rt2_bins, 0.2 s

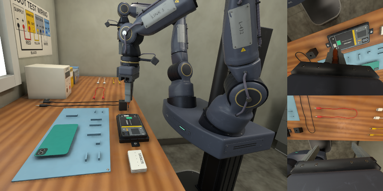R 362 -361 1069, 0 0 -100, 0 -100 0, 110. L 410 24 913, 0 0 -100, 50 87 0, 14. Camera 550 571 1085, -33 -90 -27, -94 32 7

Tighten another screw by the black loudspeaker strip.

0 128 128 128 128 128 128 0 131 128 128 126 128 205 254
